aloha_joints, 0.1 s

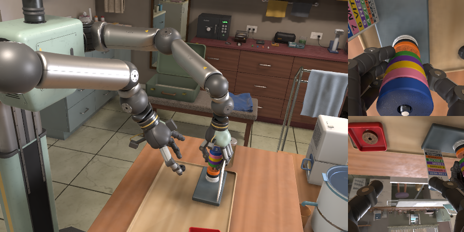R joints 111 33 -113 115 -56 -20 59, 602 -82 226, 54 19 -82, -34 94 0, 62, tips 0 -41 145, 23 103 129, 0 39 147, -23 102 129. L joints 97 8 -124 53 -69 24 128, 673 148 105, 0 3 -100, -99 15 1, 41, tips 0 28 145, 23 -23 146, 0 -30 147, -23 -21 145. Torso joints 816. Base. Camera 830 -825 760, -29 85 -44, 94 35 6
[1.695, 0.142, -2.156, 0.924, -1.199, 0.411, 2.241, 0.32, 0.000, 0.028, 0.145, 0.023, -0.023, 0.146, 0.000, -0.030, 0.147, -0.023, -0.021, 0.145, 1.930, 0.582, -1.965, 2.009, -0.970, -0.342, 1.025, 0.49, 0.000, -0.041, 0.145, 0.023, 0.103, 0.129, 0.000, 0.039, 0.147, -0.023, 0.102, 0.129, 0.816, 0.000, 0.000, 0.000]

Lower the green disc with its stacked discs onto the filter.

[1.651, 0.132, -2.176, 0.903, -1.155, 0.399, 2.250, 0.21, 0.000, 0.019, 0.142, 0.023, -0.021, 0.145, 0.000, -0.018, 0.144, -0.023, -0.022, 0.145, 1.906, 0.579, -1.978, 2.005, -0.950, -0.367, 1.014, 0.50, 0.000, -0.041, 0.145, 0.023, 0.103, 0.129, 0.000, 0.039, 0.147, -0.023, 0.102, 0.130, 0.829, 0.000, 0.000, 0.000]
